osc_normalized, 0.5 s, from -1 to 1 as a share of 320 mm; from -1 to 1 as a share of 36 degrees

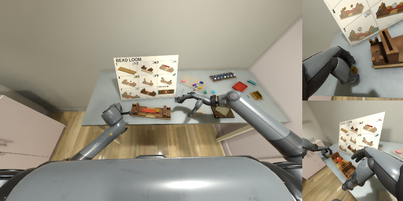R 403 -203 141, -32 70 -65, 91 42 1, 84, tips 17 -4 124, 28 96 125, 6 97 125, -17 97 121. L 433 201 19, 1 0 -100, -94 -34 -1, 36, tips 17 -21 124, 26 -73 125, 6 -73 124, -13 -41 66. Base. Camera 120 -2 650, 55 -1 -83, -2 -100 0

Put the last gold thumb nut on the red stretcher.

[0.000, 0.000, 0.000, 0.000, 0.000, 0.000, -0.76, 0.000, 0.000, 0.000, 0.000, 0.000, 0.000, 0.000, 0.000, 0.000, 0.000, 0.000, 0.000, 0.000, 0.000, 0.000, 0.000, 0.000, 0.000, 0.49, 0.000, -0.019, 0.000, -0.005, 0.020, 0.000, 0.000, 0.017, 0.000, 0.000, 0.000, 0.000, 0.000, 0.000, 0.000]
